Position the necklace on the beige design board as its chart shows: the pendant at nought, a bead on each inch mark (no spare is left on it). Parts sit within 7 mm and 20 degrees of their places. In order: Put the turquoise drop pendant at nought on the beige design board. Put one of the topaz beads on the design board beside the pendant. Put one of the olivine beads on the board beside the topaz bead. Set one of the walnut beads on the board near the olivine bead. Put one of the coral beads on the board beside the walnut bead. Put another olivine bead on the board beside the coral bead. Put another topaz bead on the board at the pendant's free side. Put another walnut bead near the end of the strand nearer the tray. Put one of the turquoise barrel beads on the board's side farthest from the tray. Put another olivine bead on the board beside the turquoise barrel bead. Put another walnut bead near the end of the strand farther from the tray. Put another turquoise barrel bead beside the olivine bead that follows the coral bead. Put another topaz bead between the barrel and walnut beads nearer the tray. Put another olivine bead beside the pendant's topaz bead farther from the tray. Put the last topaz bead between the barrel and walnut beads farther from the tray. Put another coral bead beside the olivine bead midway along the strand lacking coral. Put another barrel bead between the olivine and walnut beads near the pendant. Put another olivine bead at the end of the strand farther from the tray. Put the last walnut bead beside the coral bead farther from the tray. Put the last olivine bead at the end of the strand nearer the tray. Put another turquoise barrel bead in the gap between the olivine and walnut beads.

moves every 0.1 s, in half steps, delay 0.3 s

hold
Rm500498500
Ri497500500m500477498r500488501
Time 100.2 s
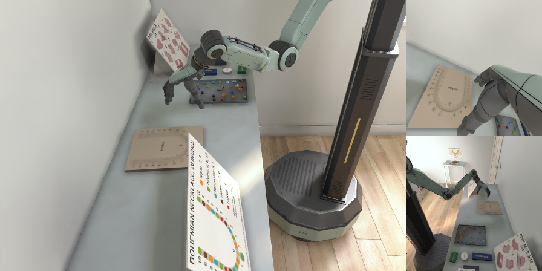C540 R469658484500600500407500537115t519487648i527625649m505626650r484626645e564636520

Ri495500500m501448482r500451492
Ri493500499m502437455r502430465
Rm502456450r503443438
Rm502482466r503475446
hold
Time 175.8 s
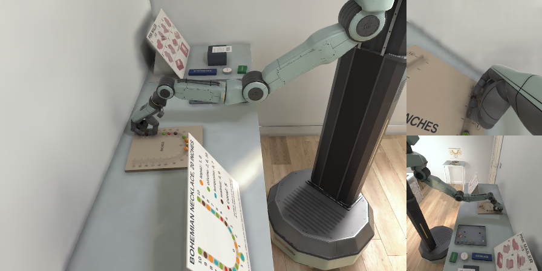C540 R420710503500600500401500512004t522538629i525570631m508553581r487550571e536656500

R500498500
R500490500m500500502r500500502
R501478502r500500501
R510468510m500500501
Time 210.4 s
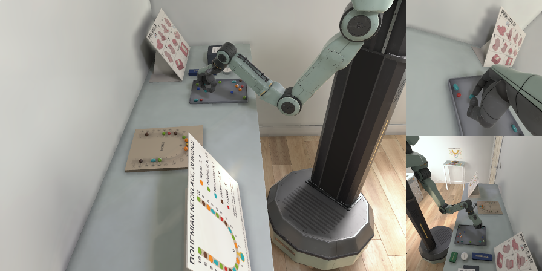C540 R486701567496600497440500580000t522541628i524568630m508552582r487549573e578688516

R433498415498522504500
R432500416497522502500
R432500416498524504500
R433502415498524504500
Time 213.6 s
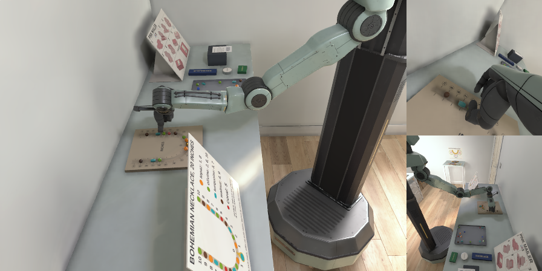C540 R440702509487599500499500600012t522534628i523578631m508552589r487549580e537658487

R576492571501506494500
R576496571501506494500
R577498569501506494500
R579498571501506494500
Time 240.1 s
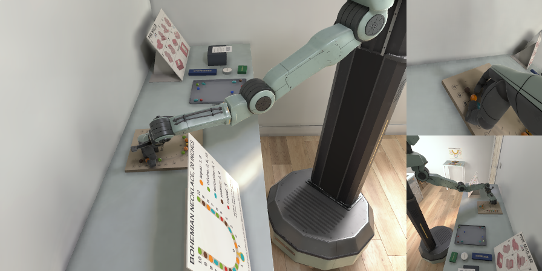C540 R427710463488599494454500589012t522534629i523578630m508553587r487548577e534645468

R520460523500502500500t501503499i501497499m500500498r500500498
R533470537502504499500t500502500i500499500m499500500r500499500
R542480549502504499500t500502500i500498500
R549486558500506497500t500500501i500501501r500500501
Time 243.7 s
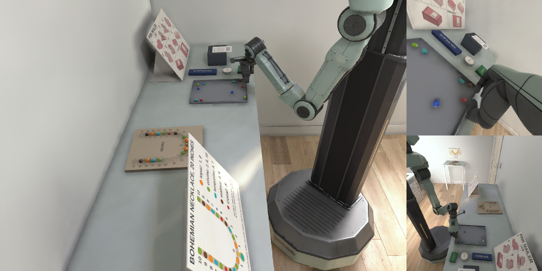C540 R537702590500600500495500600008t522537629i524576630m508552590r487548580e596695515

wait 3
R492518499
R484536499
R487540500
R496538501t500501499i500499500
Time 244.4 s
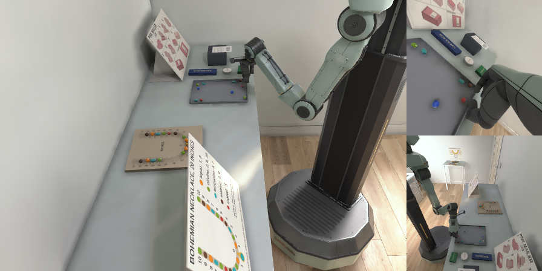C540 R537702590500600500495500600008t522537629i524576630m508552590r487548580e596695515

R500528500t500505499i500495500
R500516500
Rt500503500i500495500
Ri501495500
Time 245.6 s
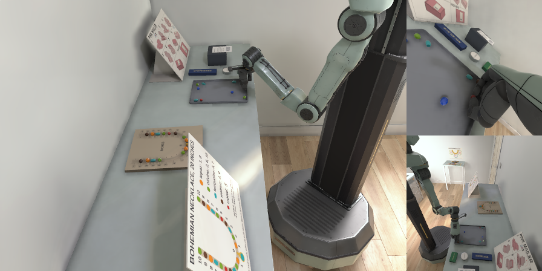C540 R535712590500600500495500600000t522541628i525568630m508552588r487549579e599696512

R500480497t501503499m500500497r500501497
R494466492500498500500m500501497
R487456482500496500500r500501498
R471458459498494501500
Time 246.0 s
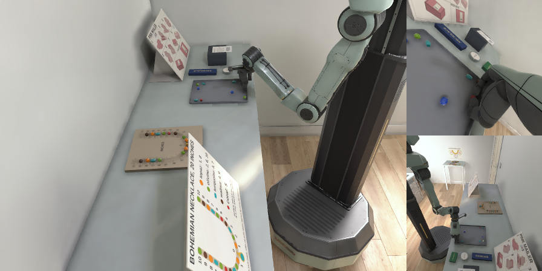C540 R535711590500600500495500600000t522541628i524568630m508552583r487549574e599696512

R455468437498490501500
R445478424500488503500
R442486416500486503500
R443492415498486501500
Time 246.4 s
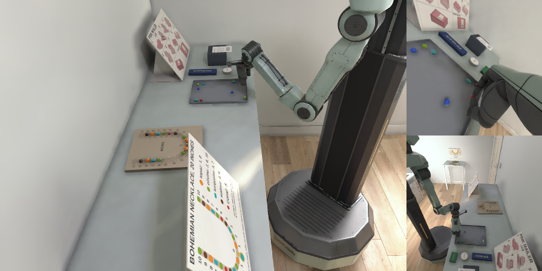C540 R531703585499600500492500600000t522541628i524568630m508553580r487550571e595695513

R442492416497486502500
R439494416498486504500
R440498415498486504500
R440498415497486502500
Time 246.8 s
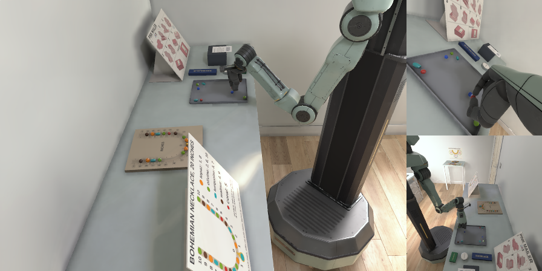C540 R519699567498600501482499598000t522541628i524568630m508553580r487550571e591694508

R442498416497486502500
R442498416498486504500
R442500416498486504500
R440500415497486502500
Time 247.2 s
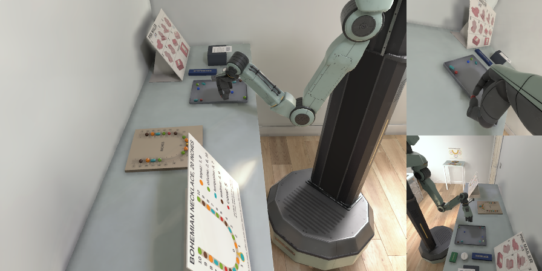C540 R505698548496600499472499596000t522541628i524568630m508553580r487550571e587693503

R440500415497486502500
R442500416498486504500
R442500416498486504500
R442500416498486504500
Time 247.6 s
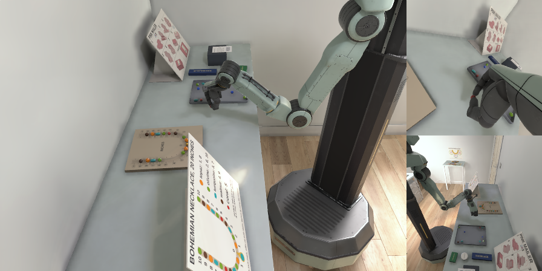C540 R492698528494600498462500593000t522541628i524568630m508553580r487550571e580691498

R440500417498486504500
R440500417497486502500
R442500416497486502500
R442502416496486505500
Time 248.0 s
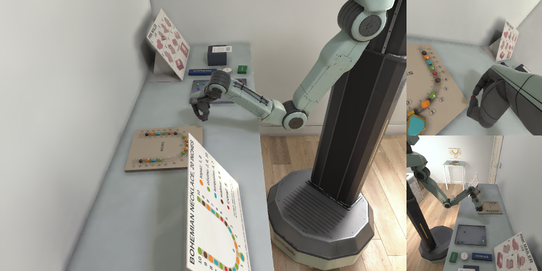C540 R478698509493600497453499588000t522541628i524568630m508553580r487550571e573688492

R440502415496486505500
R442504416497486502500
R441508419497486502500
R443512421498486504500
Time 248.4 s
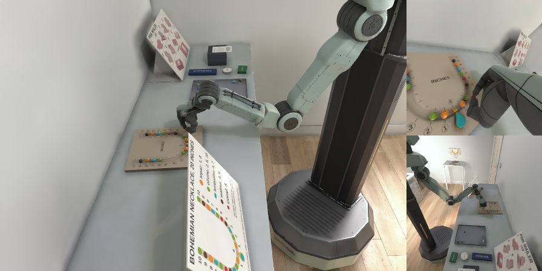C540 R463699488491599494442500582000t522541628i524568630m508553580r487550571e563681483

R450518427498488504500
R462530446498492504500
R475538466497494502500
R488536484
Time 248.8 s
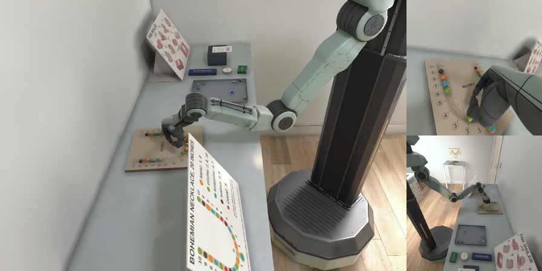C540 R452700472491599492435500576000t522541628i524568630m508553580r487550571e557676478

R498528497i500498500
R501520502500500503500t500501500i500499500
R500512503t500499500i500501500
hold
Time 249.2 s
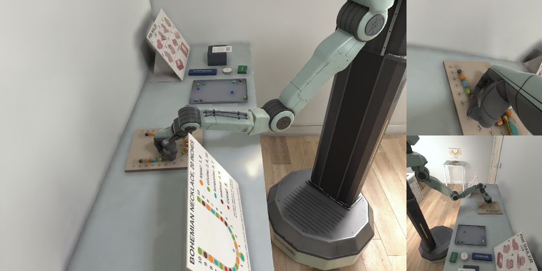C540 R445708463491599491432500573000t522541628i524568630m508553580r487550571e554673474

Rt500498500i500501500
Rt500498500i500503500m500500501r500500501
Rt500495500i499507500m500500503r500499504
Rt500494501i499508500r500499506
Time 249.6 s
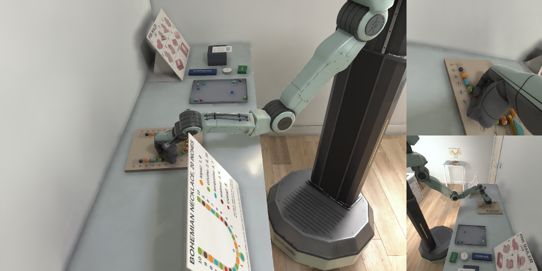C540 R445711463490599491432500573001t522541629i524569631m508553580r487550571e555674475

Rt500496500m500500507r500499506
hold
R500498500t500502500i500498500m500499506r500500503
R500490500t500501500i500498499
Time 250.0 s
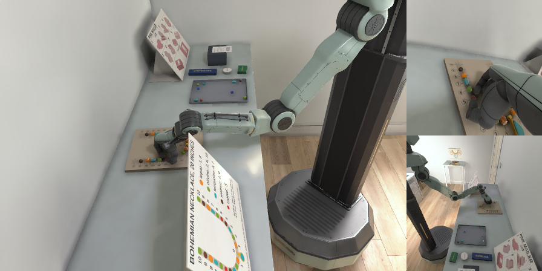C540 R445711463490599491432500573009t522536629i524575631m508553582r487549575e555674475

R501480502t500503499i500497499m500500499r500500498
R505470514502496499500t500502500i500499500m500501500r499500500
R509464531502490499500t500501500i500499500r499500500
R515470559502482496500t500501499i500497499m500500498r500500498
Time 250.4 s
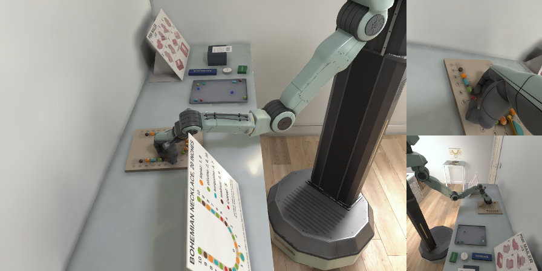C540 R445710463490599491432500573009t522535629i523576631m508552589r487548580e555674475

R520478583505476494500t500501500i500499500m500500501r501500501
R522484596506474495500t500501500i500498500m500499500r501500500
R525488599506472495500i500501501m500500502r500500502
R526492601506470495500i500501500
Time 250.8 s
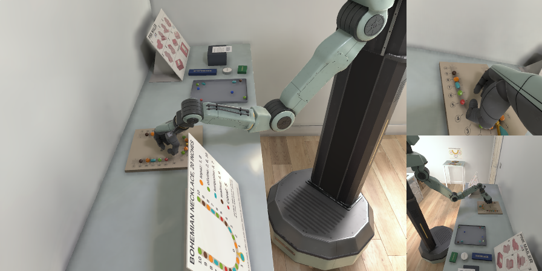C540 R447703470492599491426500567007t522537628i524574630m508553588r486549578e556676479

R526494601506470495500
R524496602509472496500
R524496602509472496500
R526496601508470497500
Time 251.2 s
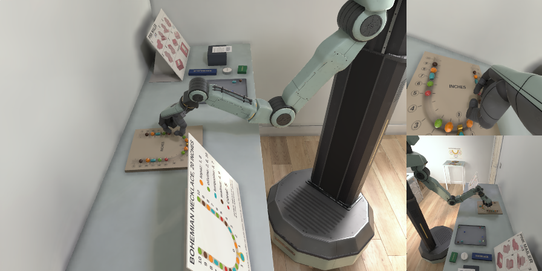C540 R453700492497600495413500549006t522538628i524574631m508552589r487548579e561681491

R526498601508470497500
R526498601509472498500
R526500601509472498500
R527500602509470498500
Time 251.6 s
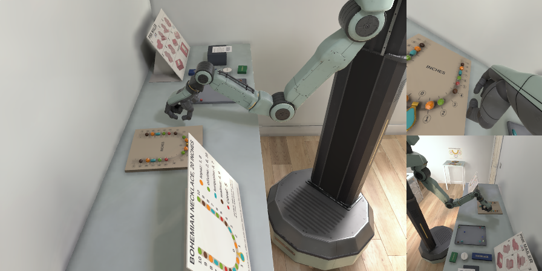C540 R460699518500600502403500525006t522538628i524575630m508553590r487548580e565683505

R527500602507470500500
R526500601507472500500
R526500601508472501500
R526502601508470501500
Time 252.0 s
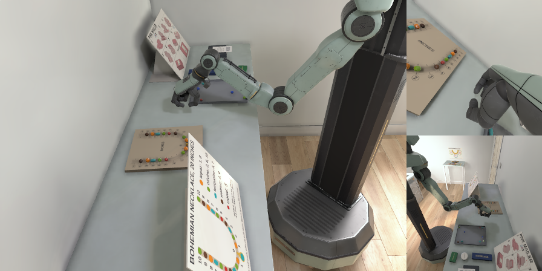C540 R465699539500600508400500505006t522538628i524575630m508553590r487548580e567683513

R527502602508470501500
R527502602508472501500
R527504602508472501500
R526504601510470503500
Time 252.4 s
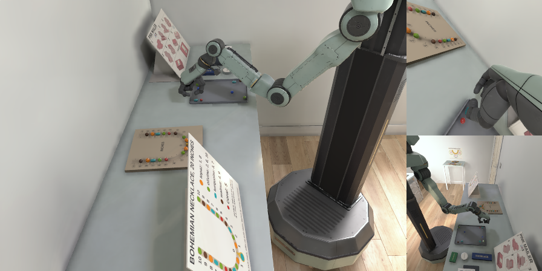C540 R471699562497599514402500482006t522538628i524575630m508553590r487548580e568680525

R528504599508472504500
R525504589506476505500
R520502573505480504500
R514502552506484501500
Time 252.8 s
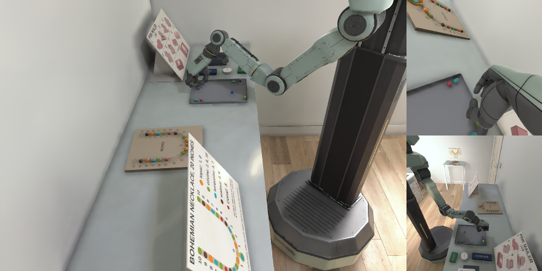C540 R477700585492598519408500460006t522538628i524575630m508553590r487548580e568674539

R510502533504490502500
R504500515
R501500504
R500500500502500499500
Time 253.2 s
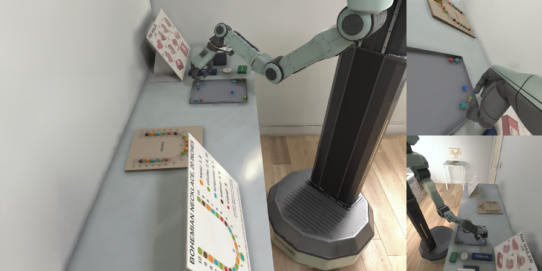C540 R481701601486597521416500445006t522538628i524575630m508553590r487548580e568667550

hold
hold
hold
R502518499
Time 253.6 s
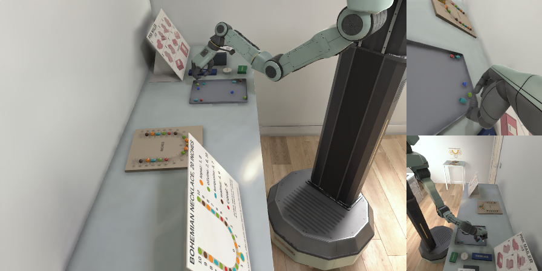C540 R482701604485597521417500444006t522538628i524575630m508553590r487548580e569666551

R502536499
R500540500
R500536500t500501500i500498500
R502528499t500504500i500495500
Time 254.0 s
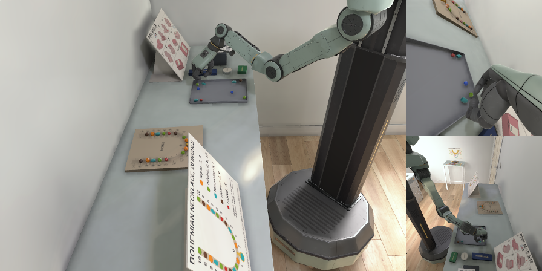C540 R482704603485597522417500444006t522538628i524575630m508553590r487548580e569666551

R502516499500500500500
R500506500t500503500i501495500
Rt500503500i501495500
Ri501495500
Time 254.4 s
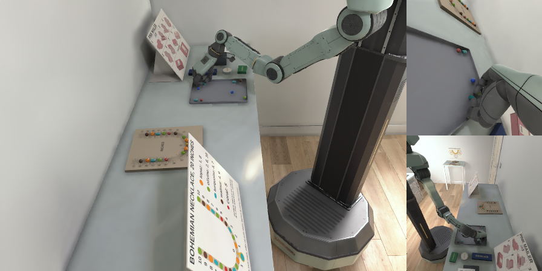C540 R482711603485597521417500444002t522541628i524572631m508553590r487548580e570668550

Rt500500499i500499498m500500499r500500499
Rt500501498i500498497m500500496r500500497
Ri500498498r500500496
Rt500504499i500497500m500500496r500500496
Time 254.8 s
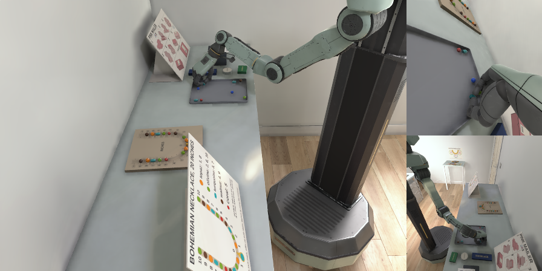C540 R482711603485597521417500444000t523542629i525568632m508553590r487548580e570668550

Rm500500496r500500497
R500498500m500500496r500500497
R500490500i501496498m500500496r500501497
R499480498
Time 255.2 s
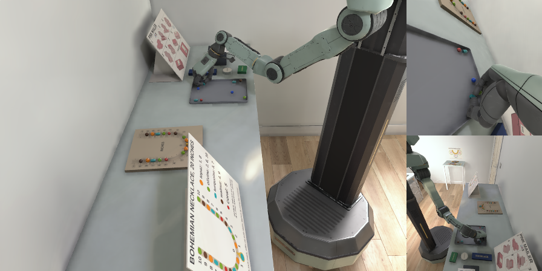C540 R482711604485597521417500444000t522542628i524568631m508553585r487549575e570668550

R498470487
R493464470499498498500
R486470445499496498500
R479478423497494500500
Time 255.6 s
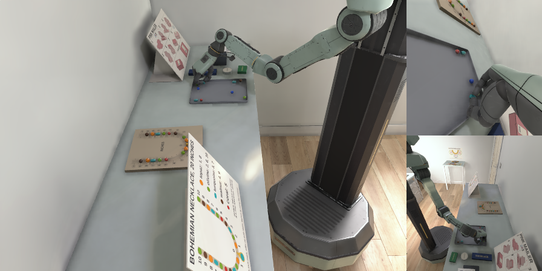C540 R482708603485597521417500444000t522542629i525568631m508553580r487549572e570668550

R478486408496492498500
R478488404498492497500
R478490404496492498500
R476492402496492498500
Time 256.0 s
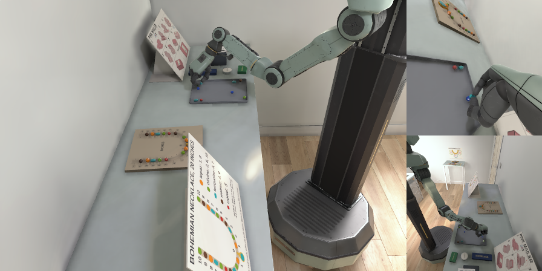C540 R478702589485597520419500441000t522542629i525568631m508553580r487549572e568670545

R476496402496492498500
R476496402496492498500
R476496402496492498500
R476498402496492498500
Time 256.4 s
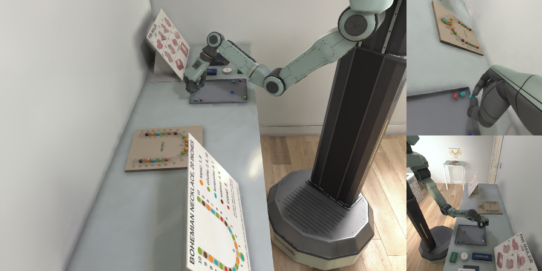C540 R473700567486598517423500436000t522542629i525568631m508553580r487550572e566675535

R476500402498492497500
R476500402498492497500
R476502402496492498500
R478504404496492498500
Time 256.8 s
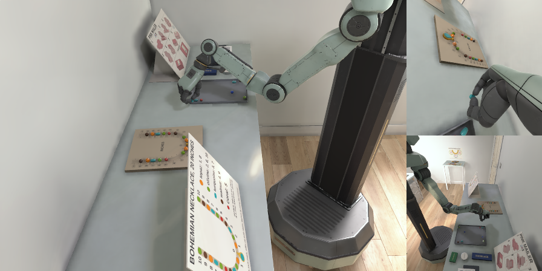C540 R467700545487598514427500432000t522542629i525568631m508553580r487550572e564677526

R478506404496492498500
R478506404496492498500
R477510407497492500500
R480514414497492500500
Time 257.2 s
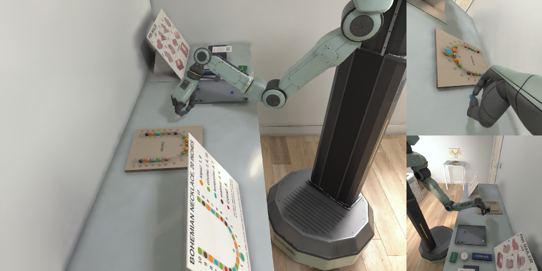C540 R462700523488599512431500427000t522542629i525568631m508553580r487550572e561678517

R485522431
R489526453499496498500
R495530476
R498526494498500501500t500502499i500497499
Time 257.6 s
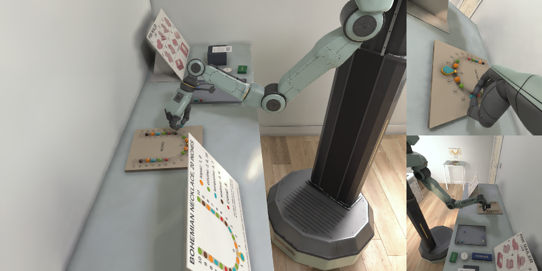C540 R457703503489599509436500423000t522542629i525568631m508553580r487550572e558677509

R501518502t500501500i500499500
R501510502t500499500i500501500
hold
Rt500498500i500502500
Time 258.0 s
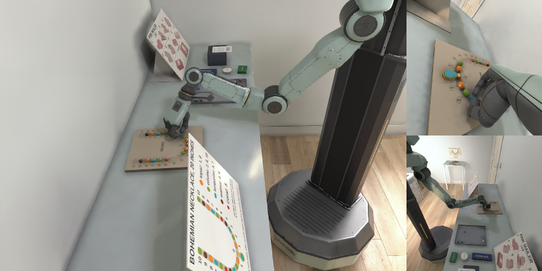C540 R456709499490599509436500423000t522542629i524568631m508553580r487550572e558678506

Ri500502500
Rt500497500i500504500
Rt500494500i499508500m500500503r500499502
Rt500494500i499508499m500500506r500499505
Rt500497500i499505500m500500507r500499506
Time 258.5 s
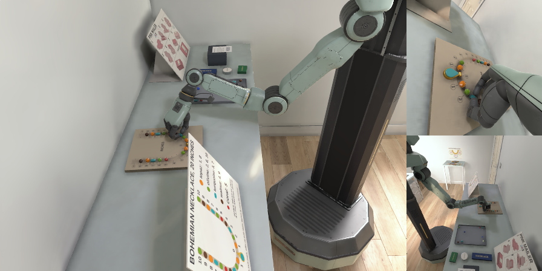C540 R456710499489599509436500423002t522540629i525570631m508553580r487550572e559678506

R500498500t500502500i500498500m500500506r500500506
R500490500t500502499i500497499r500500503
R500480503t500503499i500497499m500500498r500501498
R502468513t500502500i500499500m500500501r500500501
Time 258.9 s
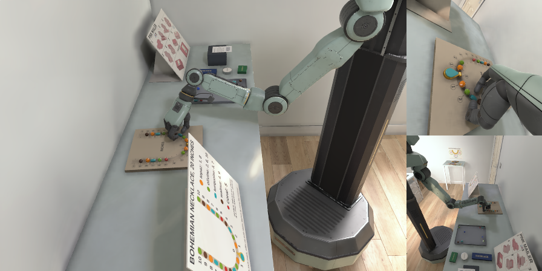C540 R456710499489599509436500423012t522534629i524578631m508552586r487548576e559678506

R506462528t501500500i500499500m500500501r500500501
R508468554501498502500t500501499i500498499m500500498r500500498
R512476579t500501500i500499500m500500501r500500501
R516484594501500502500t500501500i500499500m500500501r500500501
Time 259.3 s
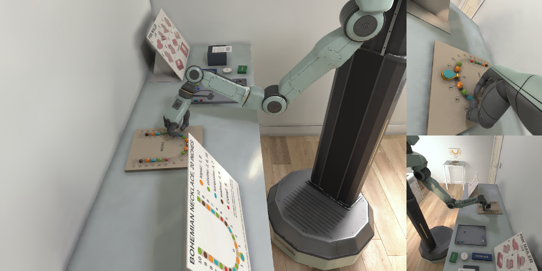C540 R457706500489599509436500423007t522537628i524575630m508552587r487549578e558678507

R516488598502500503500t500500501i500501501m500500502
R516492598504498502500
R516494598
R518496600501500502500
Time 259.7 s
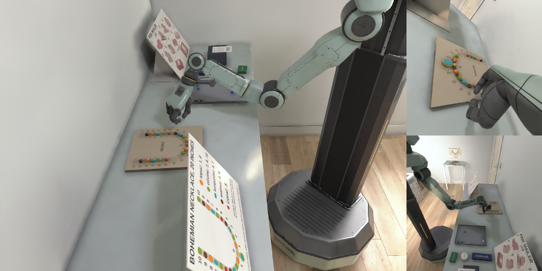C540 R459700516487599509437499422006t522538628i524574630m508552589r487548579e557676514

R516498601502500503500
R516498601504498502500
R516498601504498502500
R518500600
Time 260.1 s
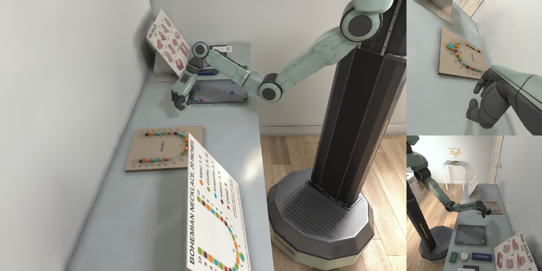C540 R463699538485598511438499422006t522538629i524575631m508552589r487549580e558673525

R516502598502500503500
R518502600
R518502600504498502500
R516504598505498504500
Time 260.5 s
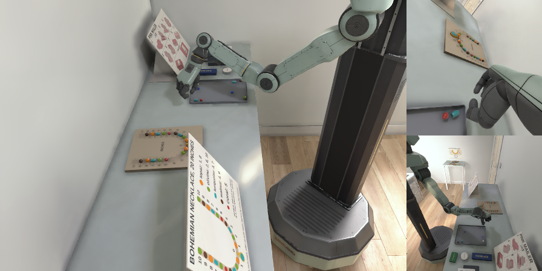C540 R467699561484598512439499421006t522538629i524575631m508552589r487549580e559668536

R515504596
R515504586502500503500
R513504573
R509504551
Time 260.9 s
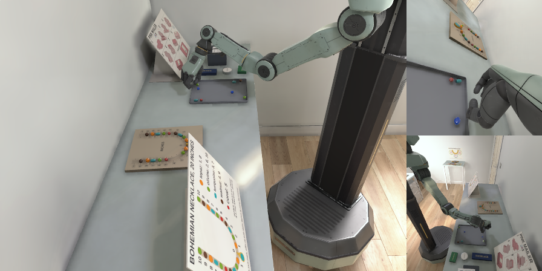C540 R470700584481597514440500420006t522538629i524575631m508552589r487549580e559661548

R504502532503500500500
R502502513
R501498504
hold
